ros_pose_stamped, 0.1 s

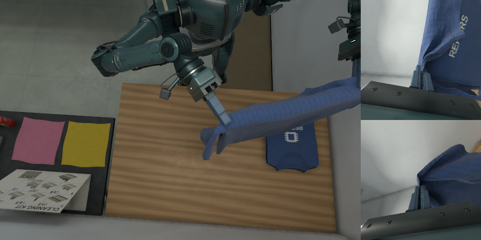R 556 -182 1511, 92 33 -20, -19 -7 -98, 3. L 559 177 1504, 92 -34 -21, -19 7 -98, 4. Base. Camera 639 -310 2018, -21 5 -98, 27 96 -1
right_pose: {position: {x: 0.5559, y: -0.1815, z: 1.5106}, orientation: {x: -0.633, y: 0.448, z: -0.365, w: 0.515}}
right_gripper: {position: 0.0031}
left_pose: {position: {x: 0.5590, y: 0.1774, z: 1.5040}, orientation: {x: -0.444, y: 0.637, z: -0.516, w: 0.361}}
left_gripper: {position: 0.0038}
base: {forward: 0.0000, left: 0.0000, turn_left: 0.000}

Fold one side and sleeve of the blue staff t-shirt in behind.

right_pose: {position: {x: 0.5557, y: -0.1817, z: 1.5108}, orientation: {x: -0.632, y: 0.447, z: -0.366, w: 0.516}}
right_gripper: {position: 0.0000}
left_pose: {position: {x: 0.5588, y: 0.1776, z: 1.5043}, orientation: {x: -0.444, y: 0.636, z: -0.517, w: 0.363}}
left_gripper: {position: 0.0000}
